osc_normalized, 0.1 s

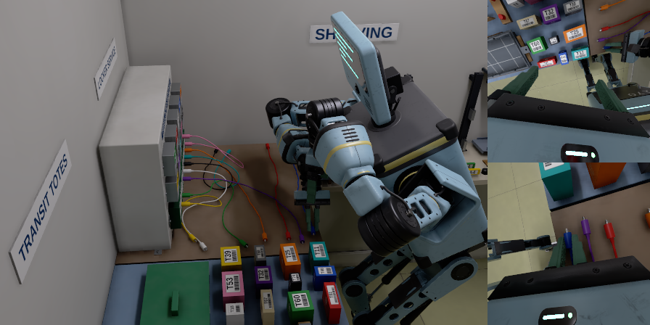R 311 23 32, 3 58 -81, 100 -6 0, 13. L 357 214 335, 0 0 -100, -48 -88 0, 110. Base. Camera 626 1226 1056, -6 -84 -53, -100 8 -1

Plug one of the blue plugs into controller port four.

[0.037, -0.046, 0.089, 0.000, -0.001, -0.103, 0.99, 0.000, 0.000, 0.000, 0.000, 0.000, 0.000, -1.00, 0.000, 0.000, 0.000]
